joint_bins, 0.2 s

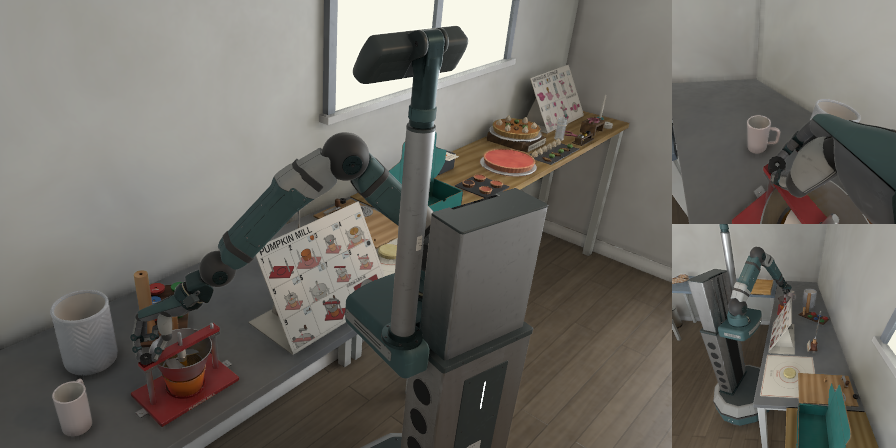R joints -76 35 100 -3 43, 193 652 146, -32 39 -86, 74 68 3, 7, tips 11 33 123, 16 65 126, 6 45 63. Torso joints 569. Base. Camera -878 866 1039, 74 -47 -48, -52 -85 2

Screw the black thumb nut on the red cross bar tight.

128 128 128 128 128 18 120 110 134 126 146 135 128 128 128 128 128 128 128
